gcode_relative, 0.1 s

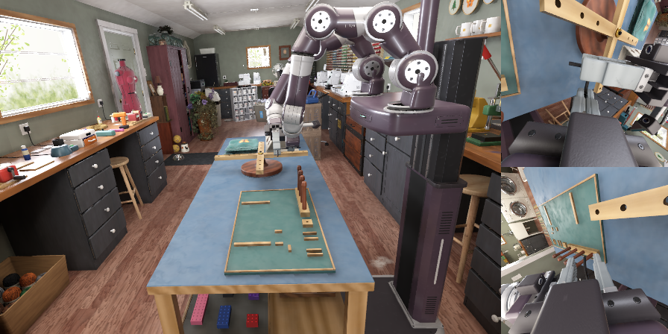R 449 -35 156, -1 72 -69, -2 -69 -72, 32. L 394 -31 164, 0 -71 -71, 0 -71 71, 5. Base. Camera 466 1061 484, 8 -94 -34, -100 -6 -7

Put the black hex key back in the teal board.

T1 G91 G1 X0.4 Y-4.4 Z4.5
T2 G91 G1 X0.8 Y5.5 Z4.1 A0.2 B-0.1 C0.0 S0.0
